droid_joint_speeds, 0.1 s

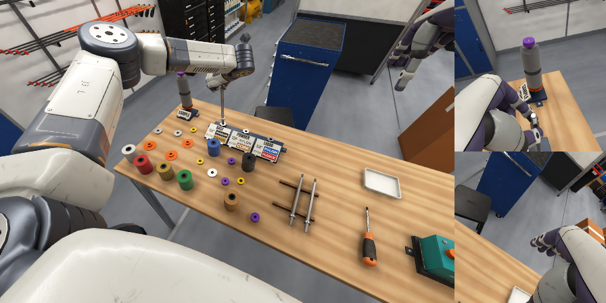R joints 99 32 -66 91 -113 98 -127, 611 -134 455, 0 0 -100, 100 0 0, 96, tips 15 -12 123, 21 106 124, 4 106 125, -13 107 122, -28 104 102. L joints 100 34 -114 75 59 -88 151, 712 338 242, 48 5 -88, 10 -99 -1, 0, tips 15 -36 124, 16 -56 125, 7 -45 63, -10 -43 55, -22 -42 51. Torso joints 819. Base. Head 25 51. Camera 119 33 645, 57 27 -78, 43 -90 0

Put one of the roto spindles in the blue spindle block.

[0.00, 0.00, 0.00, 0.00, 0.00, 0.00, 0.00, 0.00, 0.000, 0.000, 0.000, 0.000, 0.000, 0.000, 0.000, 0.000, 0.000, 0.000, 0.000, 0.000, 0.000, 0.000, 0.000, -0.04, -0.01, 0.00, -0.02, -0.02, 0.02, 0.02, 1.00, 0.000, 0.000, 0.000, 0.000, 0.000, 0.000, 0.000, 0.000, 0.000, 0.000, 0.000, 0.000, 0.000, 0.000, 0.000, 0.000, 0.000, 0.000, 0.00, 0.00, 0.00]
